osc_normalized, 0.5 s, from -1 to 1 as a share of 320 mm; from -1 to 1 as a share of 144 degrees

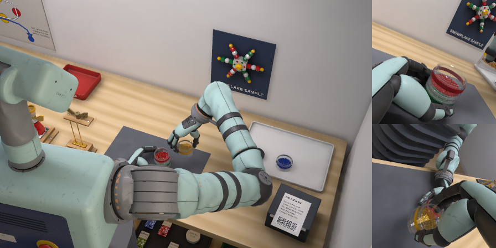R 413 -215 103, 0 0 -100, -46 89 -1, 42, tips 12 11 104, 18 65 105, 3 66 106. L 405 -140 20, 18 -92 -34, -98 -19 -1, 43, tips 14 -12 104, 19 -67 105, 5 -68 105. Base. Camera -420 -426 1154, 65 16 -74, 23 -97 -1

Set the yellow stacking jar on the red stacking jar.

[-0.026, 0.201, -0.036, -0.002, 0.000, 0.202, 0.32, -0.001, -0.019, 0.010, 0.000, 0.012, 0.003, 0.002, 0.006, 0.003, 0.000, 0.002, 0.000, 0.000, 0.000, 0.000, 0.32, -0.007, 0.003, 0.003, 0.000, 0.000, 0.000, 0.000, 0.000, 0.000, 0.000, 0.000, 0.000]
